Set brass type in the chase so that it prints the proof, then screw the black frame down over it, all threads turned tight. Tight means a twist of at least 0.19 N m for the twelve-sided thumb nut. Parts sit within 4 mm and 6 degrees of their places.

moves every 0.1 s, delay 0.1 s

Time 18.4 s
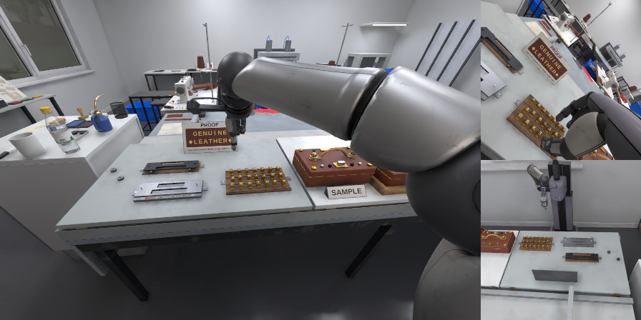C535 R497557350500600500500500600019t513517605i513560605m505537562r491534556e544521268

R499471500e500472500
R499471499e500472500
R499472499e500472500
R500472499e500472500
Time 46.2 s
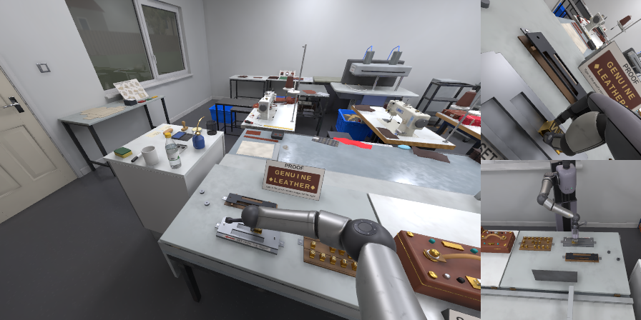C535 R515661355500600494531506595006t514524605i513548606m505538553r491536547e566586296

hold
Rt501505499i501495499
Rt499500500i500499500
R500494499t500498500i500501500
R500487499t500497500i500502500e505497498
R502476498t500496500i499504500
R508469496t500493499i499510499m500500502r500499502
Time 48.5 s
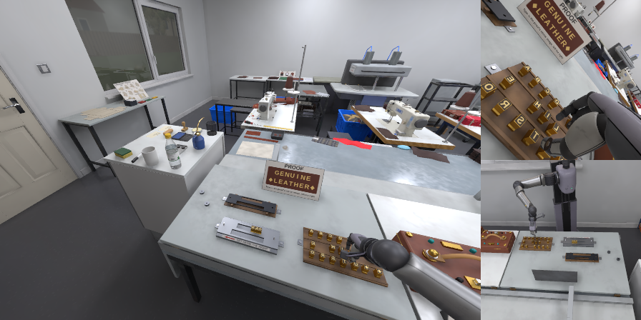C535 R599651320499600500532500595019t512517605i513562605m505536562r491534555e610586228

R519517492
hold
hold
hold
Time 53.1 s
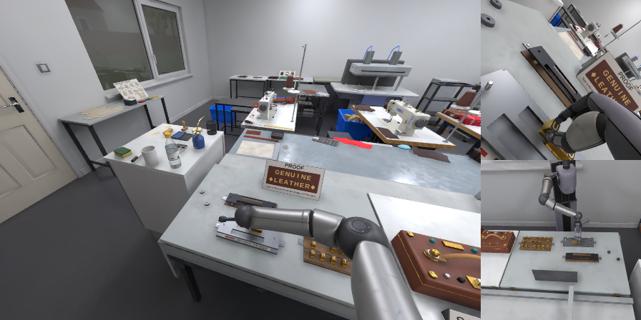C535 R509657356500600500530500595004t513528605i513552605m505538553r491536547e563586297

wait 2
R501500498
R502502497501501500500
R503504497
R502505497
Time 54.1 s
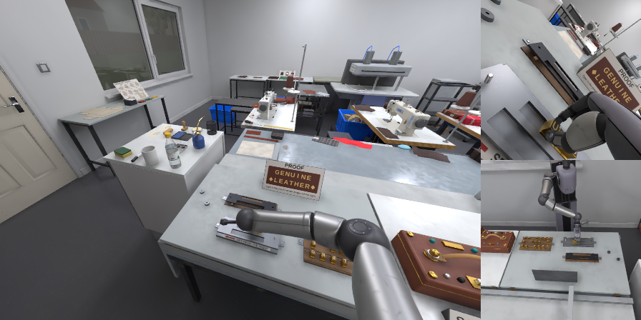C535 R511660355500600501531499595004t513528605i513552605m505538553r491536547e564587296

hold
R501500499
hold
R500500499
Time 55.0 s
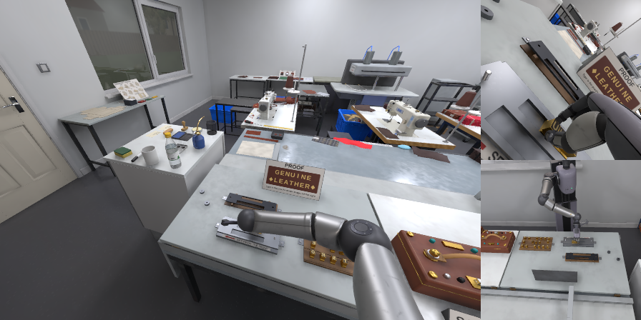C535 R511660355499600501531499595005t513528605i513552605m505538553r491536547e565587296

R500487499t500498500i500502500
R504475498t500497500i500503500
R511466496t500496500i500504500
R532469490t500491500i500508500m500498503r500499503e535483484
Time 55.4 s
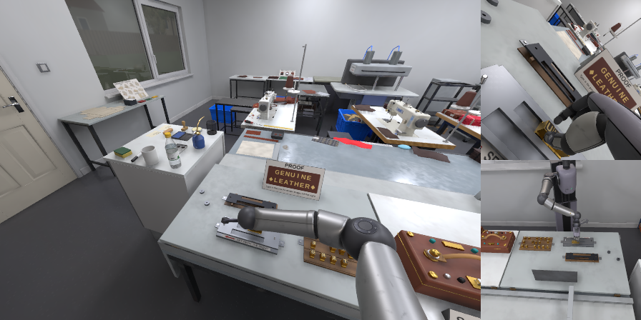C535 R512656355500600501531499595008t513525605i513555605m505538553r491536547e566585296

R555478484i500506500m500499506r500498505e550487473
R573488480m500499507r500498506e562491461
R582494477m500500505r500499505e564494452
R584497476m500500504e561497445
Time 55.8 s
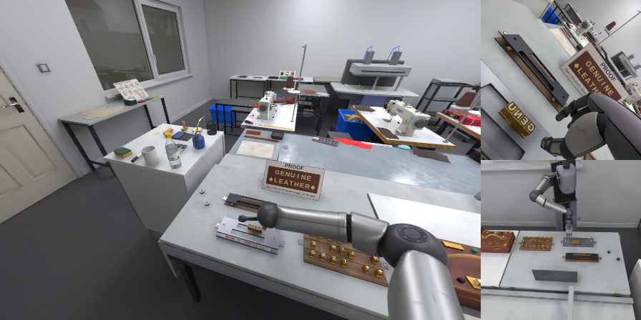C535 R533649350499600501531499595019t513517605i513561605m506536560r491533553e584580285

R584498476r500500502e554499441
R584499476499499499500e548502438
R584500476
R585500476
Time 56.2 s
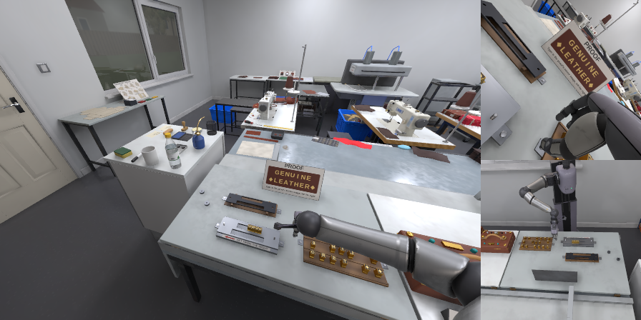C535 R560649342500600501530500595019t513517605i513561605m506536562r491533555e601581266

R585500476
R583500476
R579502477
R562510482
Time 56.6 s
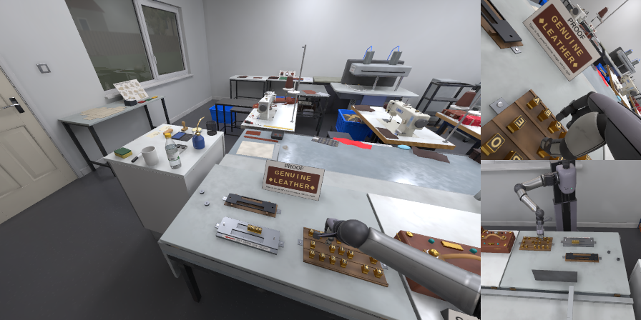C535 R587650335500600500530500595019t513517605i513561605m506536562r491533555e608582246

R543518487
R523517493
R510511497
hold
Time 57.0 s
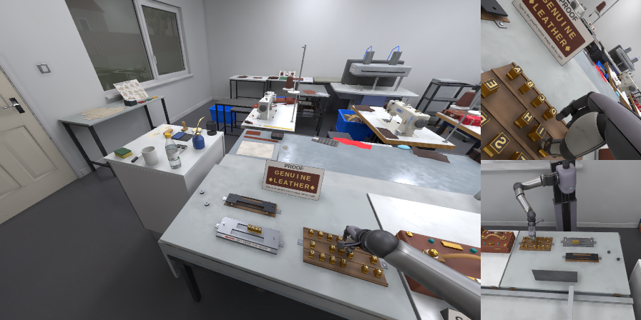C535 R599655332500600500530500595019t513517605i513561605m506536562r491534555e609584241

hold
hold
hold
R496511501t500506500i500495500
R494520501
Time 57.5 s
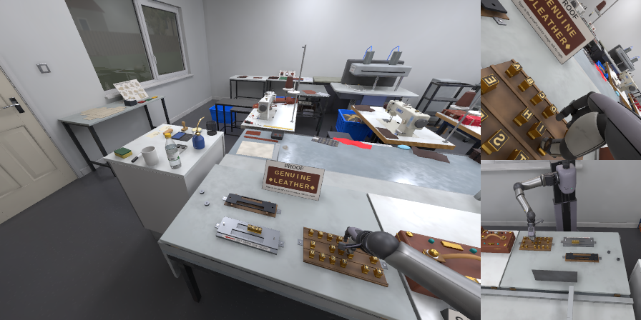C535 R599656332500600500530500595018t513518605i513561605m506536562r491533555e609584241

R494522501i500495500
R496516501t500505500i500495500
Rt500504500i500495500
R499503500t500504500i500495500
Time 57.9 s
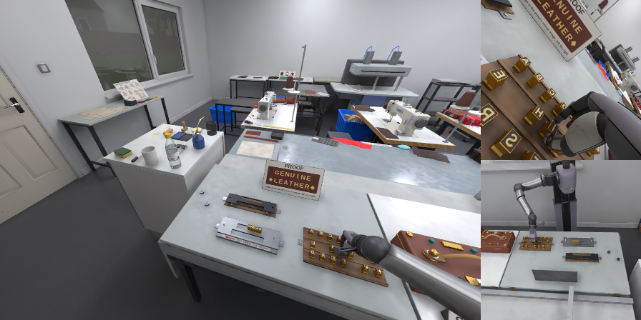C535 R598662332500600500530500595008t513524605i513554606m506536562r491533555e609584244

Rt500505500i500495500
Rt500505500i501494500
Rt500503499i500496499
Rt500507497i501493497m500500499r500501499
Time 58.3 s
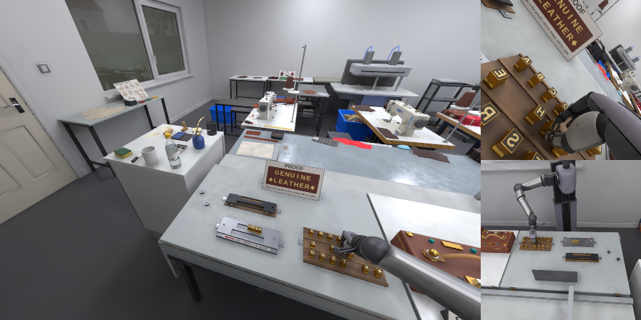C535 R598662332500600500530500595005t513526605i513552606m506536562r491533555e609584245

Rt501509496i502491496m500500497r500500497
R499499500500499500500
R499499500t501511497i502490497m500500497r500500498
R499496500t501510498m500500497r500500498
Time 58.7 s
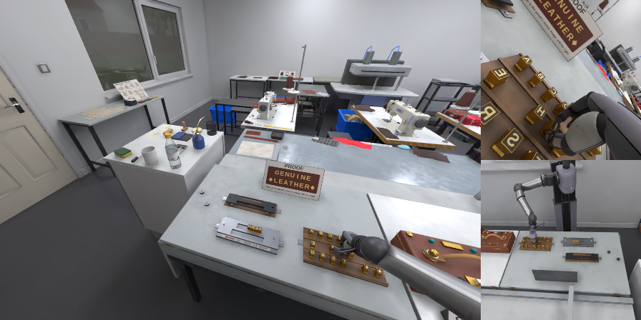C535 R598662332500600500530500595004t513527604i514551605m506536559r491534552e609584245

R499483500500500500500r500500498
R495469501500501500500
R475463506i501490497m500500497r500500498
R451466512
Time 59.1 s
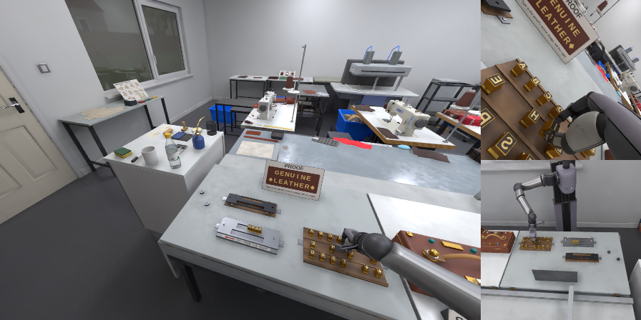C535 R596655333500600500530500595004t513527605i514551605m506536556r491534550e609583243

R430477519r500501498
R418487523e484492553
R413495524m500501498r500501498e478495560
R412498523
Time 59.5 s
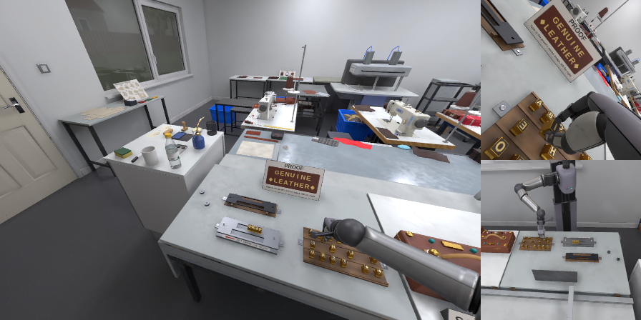C535 R572649339500600500531500595004t513527605i514551606m506537554r491535548e605580257

R411499523
R410499523
R410499523t502510497r500501499
R410499523e440502558
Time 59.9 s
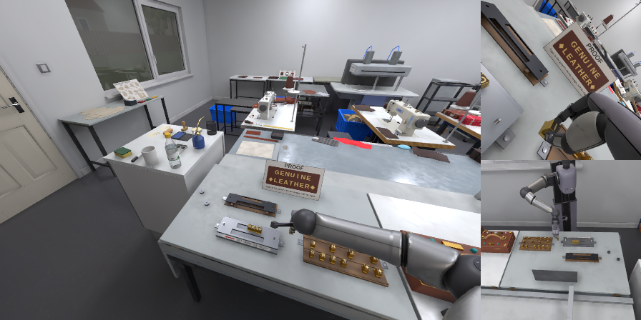C535 R548649346500600500531500595005t513527605i514551606m506537553r491535547e596579273

R411499523e435506552
R412500522e432509545
R421507519e435511536
R433515515e441514526
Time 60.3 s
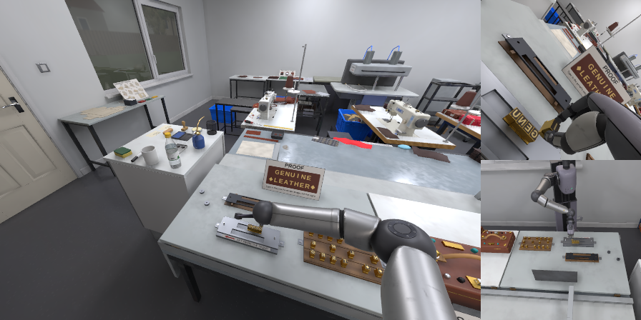C535 R517649355500600500531500595005t513527605i514551606m506537553r491536547e571581294

R456522510e459516515
R477523505
R492517501
hold
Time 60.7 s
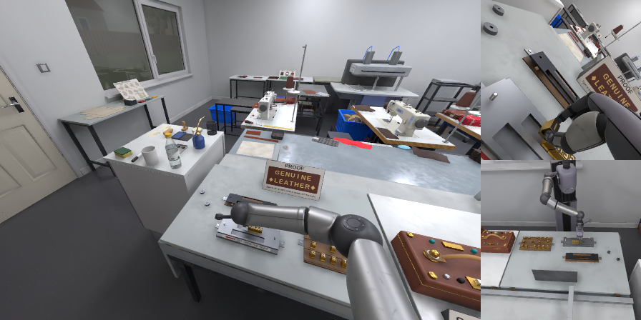C535 R506657358500600500531500595004t513527605i514551606m506537553r491536547e560586298

hold
hold
hold
R500500499
R501501498501500499500
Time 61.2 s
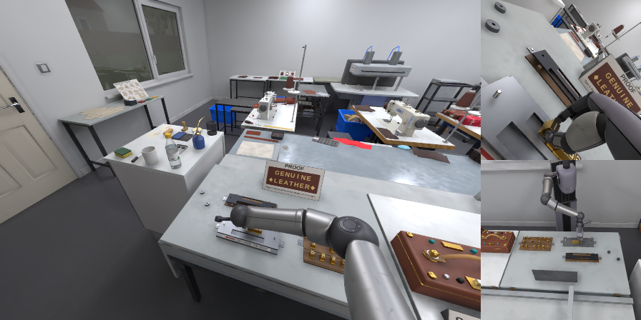C535 R506658358500600500530500595004t513527605i514551606m506537553r491536547e560587298

R502503497
R502505497
R502506498
R502506498
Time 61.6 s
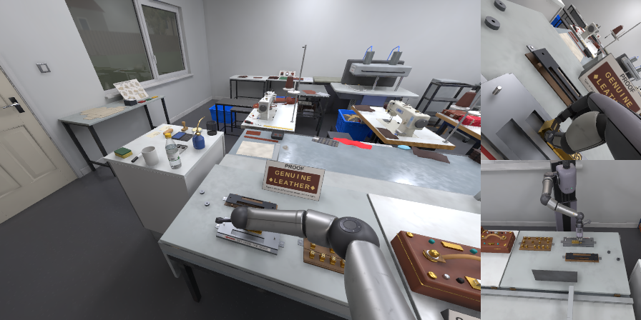C535 R507660357501600501530499595004t513527605i514551606m506537553r491536547e560587298

R503505498
R503504498
hold
hold
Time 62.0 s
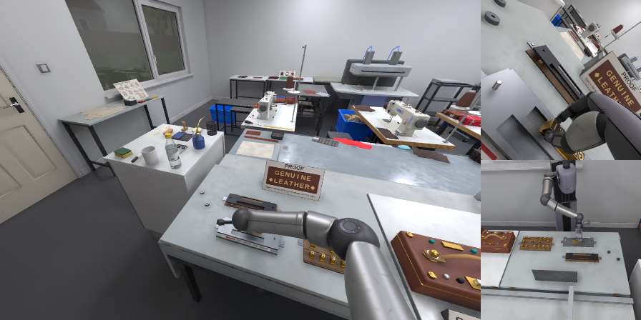C535 R508661357501600501530499595004t514527605i514551606m506537553r491536547e560588297

hold
R500500499t501508498i501491498
R500499499t500503499i500496499
R500494499t500499500i500501500
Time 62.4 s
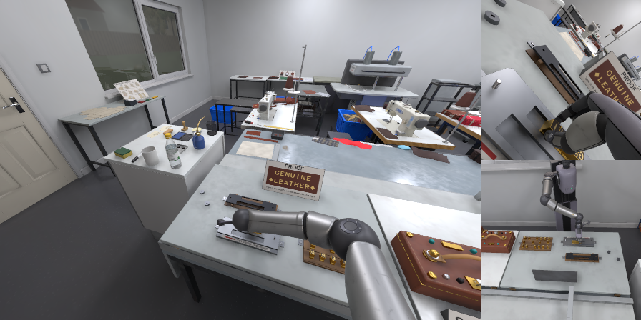C535 R508661357501600501530499595005t514527605i513551606m506537553r491536547e561588298

R501487499t500498500i500502500
R504475498t500497500i500503500
R511466496t500496500i500504500e518483495
R532468490t500492500i500509500m500499504r500499503e537484486
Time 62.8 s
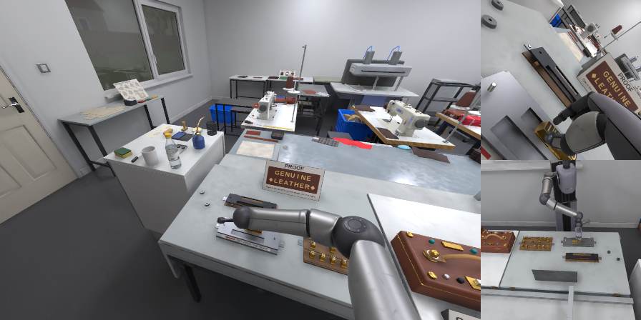C535 R509655356501600501530499595010t513524605i513554606m506537553r491536547e563584297

R556477484m500499506r500499504
R574487479t499495500m500499507r500499504
R583494475m500500505r500499505
R585497474m500500504r500499505e564496448
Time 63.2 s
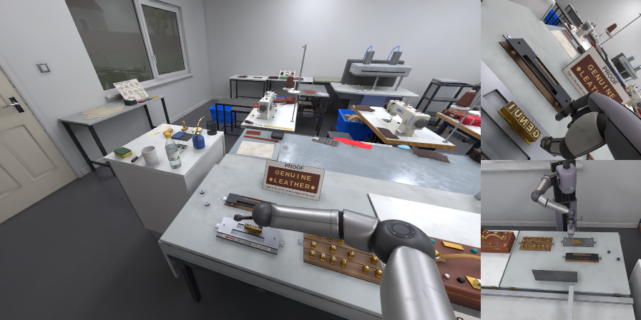C535 R530649351501600501530499595019t513517605i513562606m506536560r491535551e581580287

R585499474i499500500e560500441
R585499474
R586499474r500500501
R586499474499499500500
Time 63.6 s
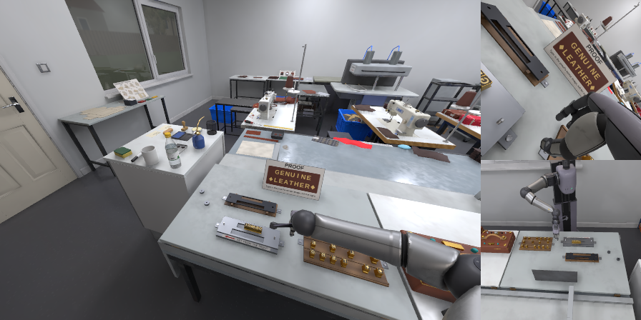C535 R554648344500600501530499595020t513517605i513562606m506536562r491534555e596579273

R586500474
R586500474
R586500475
R586500475
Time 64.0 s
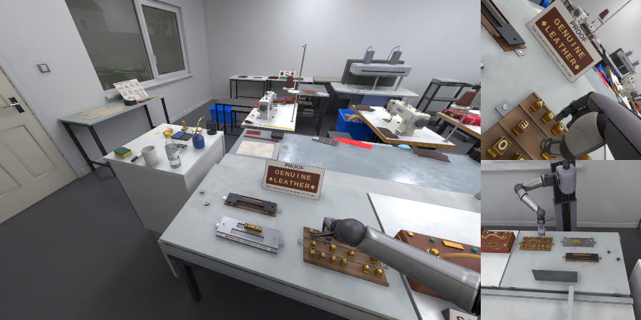C535 R586648335500600500529500596020t513517605i512562606m506536562r491534555e608581246

R586499475500500500500
R585500475e504508460
R581502476e502505471
R564511481
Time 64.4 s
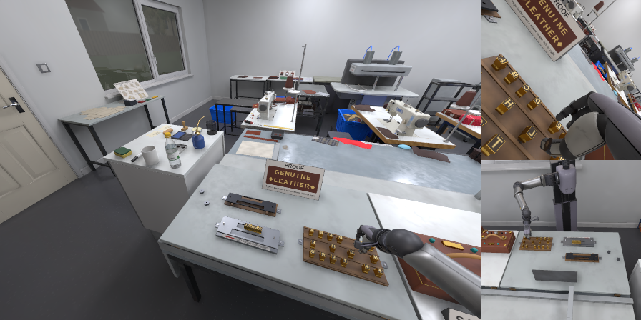C535 R613649327499600500529500596020t513517605i512562606m506536562r491534555e610585232

R544518487
R523517493
R510510497
hold
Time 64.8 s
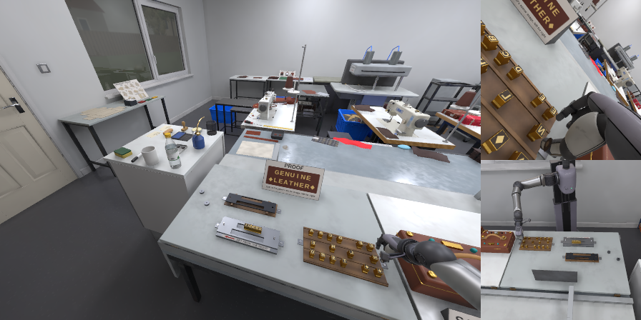C535 R624654324500600500529500596020t513517605i512562606m506536562r491534555e610585231

hold
R499500500
hold
R497505501t500506500i500492500
R495516502500501500500
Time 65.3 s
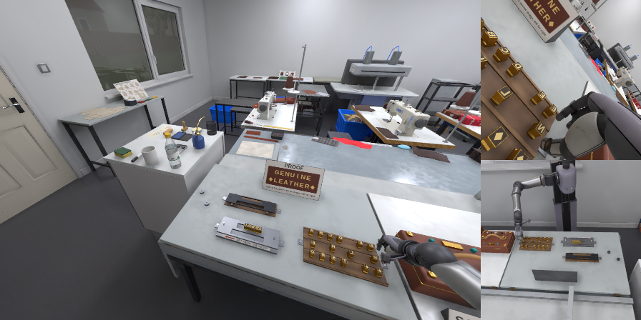C535 R625655324500600500529500596020t513517605i512562606m506536562r491534555e610585231

R494521502i500492500
R495519501t500505500i501492500
R497512500t500504500i501492500
Rt500504500i501492500
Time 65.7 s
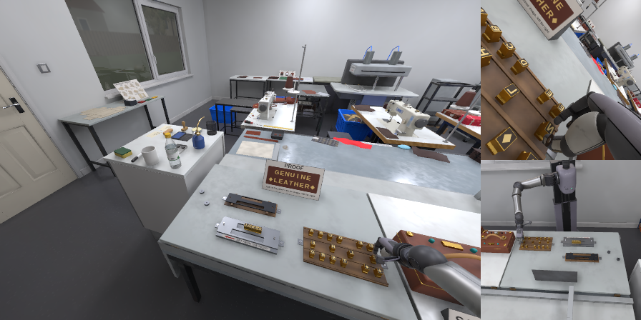C535 R623661324500600500530500595008t513523605i513552606m506536562r491534555e610585234

Rt500501500i501494499
Rt500506498i501492497r500500499
R499500500t501510497i502489495m500500498r500500497
Rt501512497m500500497
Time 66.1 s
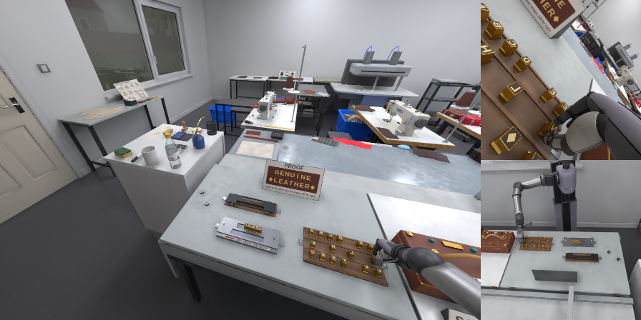C535 R623661324500600500530500595006t512524605i513548606m506536562r491534555e610585235

R499499500500499500500t501512497i502489497
Rt501511497m500500497r500500498
Rm500500497r500500498
Ri502488496r500500498
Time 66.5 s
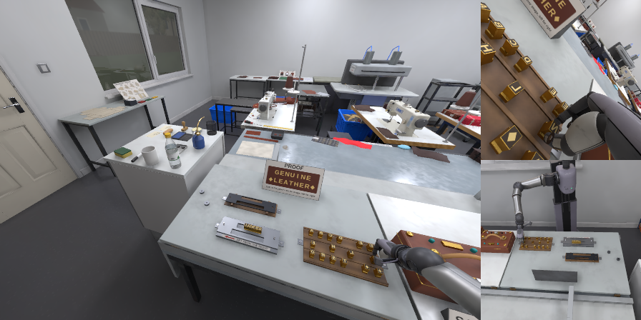C535 R623661324500600500530500596005t513525605i514548606m506536558r491534552e610585235

R499491500m500500497r500500498
R498476500500501500500
R485465504i501489496m500500497r500501498
R462463510
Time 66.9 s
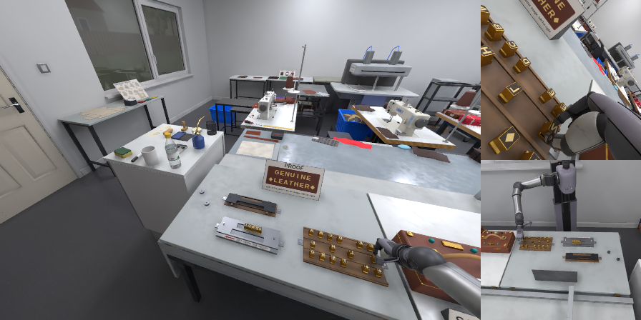C535 R623658324500600500530500595005t513524605i514548606m506536555r491534550e610585232

R439471517
R423482522t502511497m500501499r500501498
R415491525
R412497525
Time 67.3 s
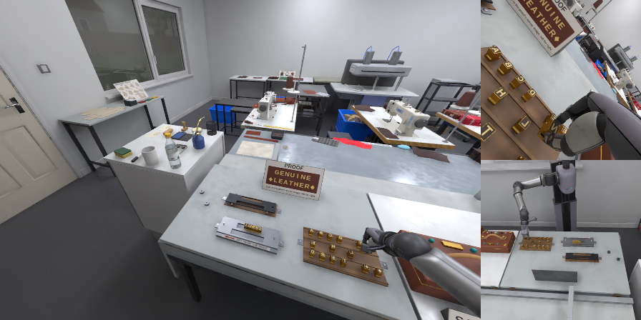C535 R605649330500600500530500595005t513524605i513548606m506537553r491535548e610584238

R411499524
R411499524e484490560
R410499524e478493563
R410499524
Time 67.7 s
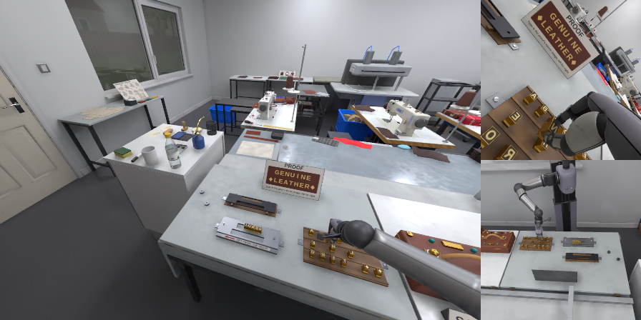C535 R577649338500600500530500595006t513524605i513548606m506537553r491536547e605580256

R410500524
R410500524
R410499524
R410499524e441501558
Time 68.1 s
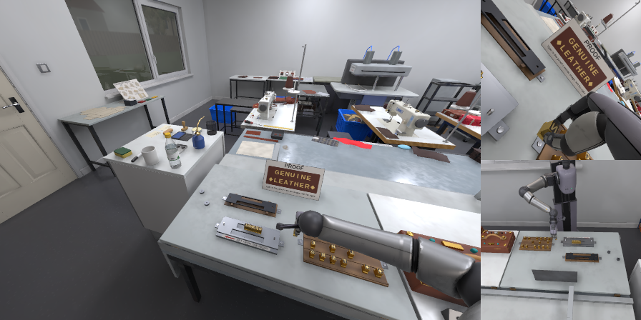C535 R548649346500600500530500595006t513524605i513548606m506537553r491536547e592578278

R410499524e436506552
R409499523
R415503522
R425511519
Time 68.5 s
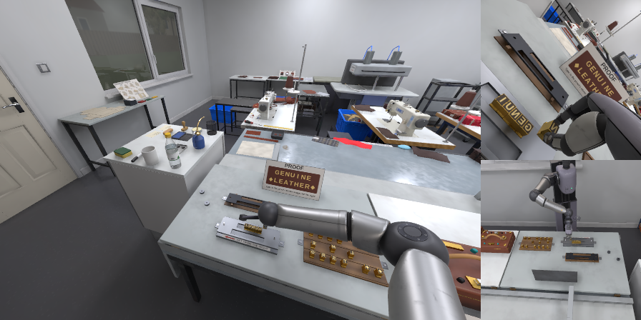C535 R520649354500600500531500595006t513524605i513548606m506537553r491536547e570580294

R444519513
R467523507e466518510
R485520502e483515504
R496512500e494509501
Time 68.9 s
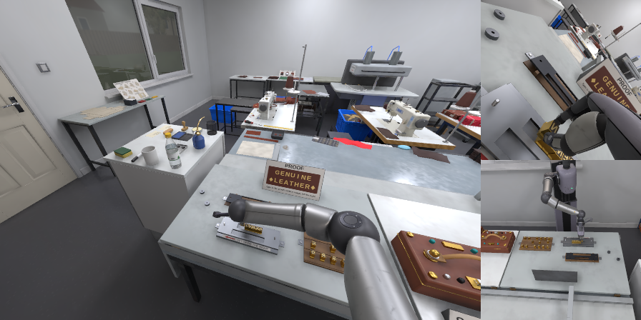C535 R503655358500600500531500595006t513524605i513548606m506537553r491536547e557585299

Re499504500
hold
R499500499
hold
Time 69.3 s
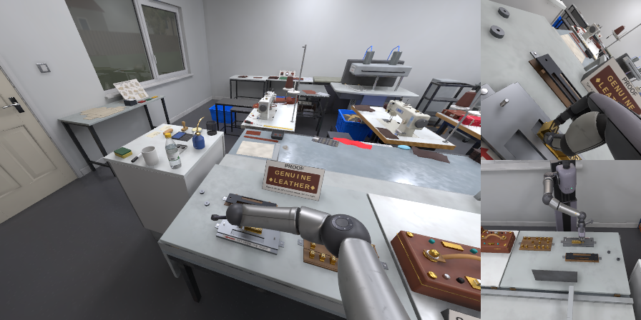C535 R502658359500600500530500595006t513524605i513548606m506537553r491536547e556586299

R500499499
R501500499501500500500
R502502499502500499500
R502504499
R502506499
